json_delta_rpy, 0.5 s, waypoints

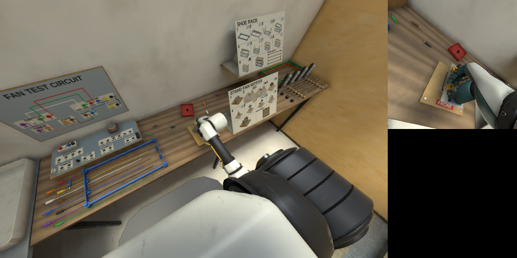R 421 -301 894, -1 0 -100, 100 -10 -1, 13, tips 13 34 124, 24 61 125, 6 62 125, -10 42 57, -22 42 51. Base. Head -29 55. Camera 53 -37 1553, 50 -28 -82, -49 -87 0

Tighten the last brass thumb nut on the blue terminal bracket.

{"arm": {"position": {"x": 0.3, "y": -1.3, "z": 4.4}, "rotation": {"roll": 0.1, "pitch": -0.3, "yaw": 41.6}, "grip": 0.22, "thumb": {"thumb_x": -1.5, "thumb_y": -3.8, "thumb_z": 0.3}, "index": {"index_x": 0.7, "index_y": 3.7, "index_z": 0.0}, "middle": {"middle_x": -0.2, "middle_y": 4.6, "middle_z": 0.2}, "ring": {"ring_x": 0.0, "ring_y": -1.1, "ring_z": 1.0}, "little": {"little_x": 0.1, "little_y": -0.3, "little_z": 1.4}}, "base": {"forward": 0.0, "left": 0.1, "turn_left": 0.0}}
